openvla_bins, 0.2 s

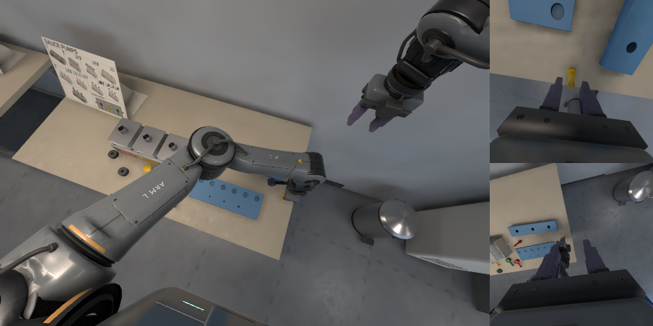R 304 -105 480, 0 36 93, 94 32 -12, 46. L 182 128 782, 0 37 93, 33 -88 35, 35. Base. Head 19 69. Camera 867, 0 -36 -93

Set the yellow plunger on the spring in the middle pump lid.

128 128 128 128 128 128 123 128 132 138 128 128 128 70 128 128 128 128 128
